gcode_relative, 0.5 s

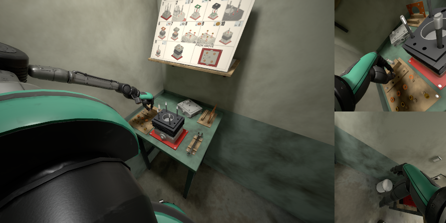R 377 -441 403, 0 0 -100, 100 0 0, 96, tips 15 -12 123, 21 106 124, 4 106 125, -13 107 122, -28 104 102. L 378 528 107, 8 5 -100, -99 9 -8, 0, tips 15 -37 125, 16 -56 126, 6 -44 68, -10 -41 60, -22 -41 54. Base. Head 45 39. Camera 86 60 553, 51 54 -66, 70 -71 -4

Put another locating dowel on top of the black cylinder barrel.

T2 G91 G1 X-10.7 Y-52.0 Z51.3 A0.4 B-0.5 C-17.2 S0.2
T2 M100 (thumb) 0.8 -3.5 -1.2
T2 M100 (index) 1.1 2.2 -1.7
T2 M100 (middle) 0.0 -1.1 -2.2
T2 M100 (ring) -0.9 -1.0 -2.0
T2 M100 (little) -0.3 0.1 -0.8
